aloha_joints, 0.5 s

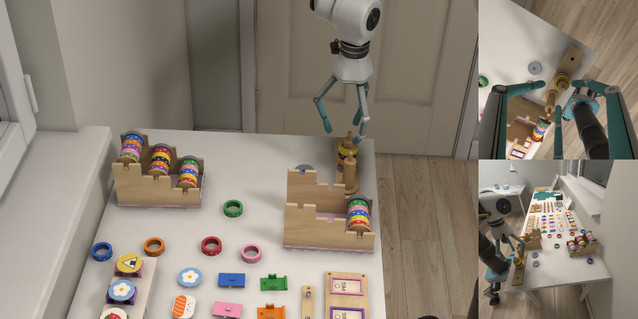R joints 69 92 -76 133 -97 82 58, 298 -336 132, 0 0 -100, -96 29 0, 64, tips 0 -38 199, 33 19 199, -33 19 199. Torso joints 325. Base. Camera 712 891 1115, -10 -76 -64, -99 15 -2
[1.198, 1.609, -1.320, 2.319, -1.688, 1.432, 1.011, 0.37, 0.000, -0.038, 0.199, 0.033, 0.019, 0.199, -0.033, 0.019, 0.199, 0.325, 0.000, 0.000, 0.000]

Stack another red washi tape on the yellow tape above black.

[1.388, 1.235, -1.361, 2.073, -1.652, 1.597, 1.118, 0.37, 0.000, -0.039, 0.200, 0.034, 0.020, 0.199, -0.034, 0.019, 0.199, 0.325, 0.000, 0.000, 0.000]
